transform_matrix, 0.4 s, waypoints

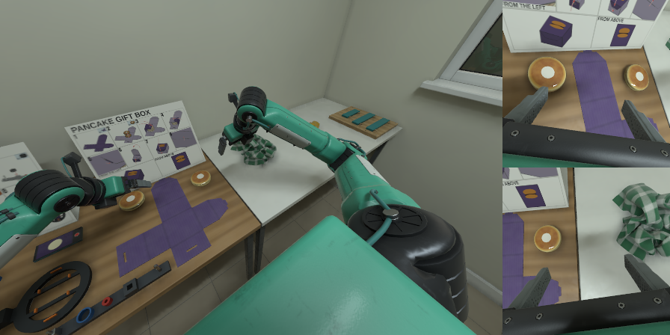R 572 -292 206, 49 2 -87, 10 -100 3, 110. L 628 75 145, 51 -38 -77, -36 -91 22, 110. Base. Camera 123 -49 571, 59 -42 -69, -58 -82 0
right matrix: 0.868 0.096 0.487 0.572 0.097 -0.995 0.021 -0.292 0.486 0.029 -0.873 0.206; gripper: 0.110
left matrix: 0.782 -0.356 0.512 0.628 -0.163 -0.909 -0.384 0.075 0.602 0.217 -0.769 0.145; gripper: 0.110
base: 0.000 0.000 0.000

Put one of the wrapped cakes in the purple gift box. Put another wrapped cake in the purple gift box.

right matrix: 0.922 0.150 0.357 0.629 0.140 -0.989 0.053 -0.182 0.361 0.001 -0.933 0.122
left matrix: 0.897 -0.220 0.383 0.683 -0.187 -0.975 -0.122 0.112 0.400 0.038 -0.916 0.092
